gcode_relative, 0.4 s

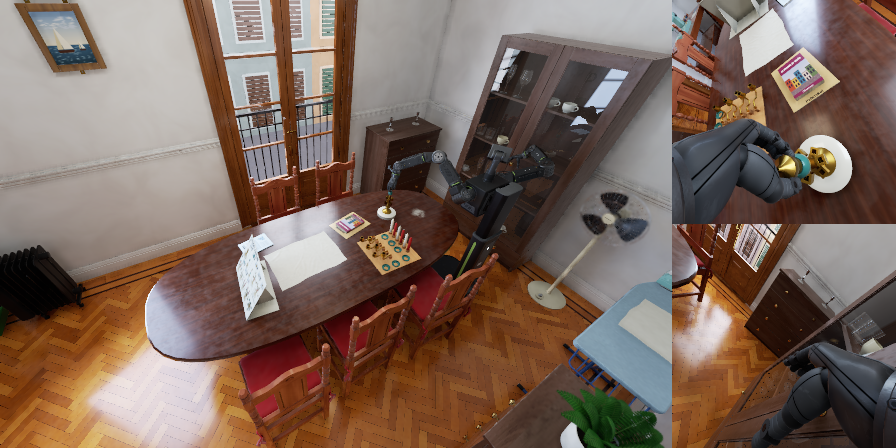R 215 -645 343, 0 0 -100, 100 0 0, 81, tips 13 -10 103, 18 89 104, 3 90 105, -11 90 102, -24 88 86. L 531 413 258, 13 -35 -93, 32 -87 37, 21, tips 13 -20 104, 21 -53 106, 5 -54 105, -8 -34 48, -18 -34 43. Base. Camera -795 1778 1497, 63 -41 -66, -52 -85 3

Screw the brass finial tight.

T1 G91 G1 X0.0 Y0.3 Z0.2
T2 G91 G1 X0.6 Y0.3 Z-0.1 A-0.4 B-0.1 C-46.5 S5.9
T2 M100 (index) 0.1 1.0 -0.7
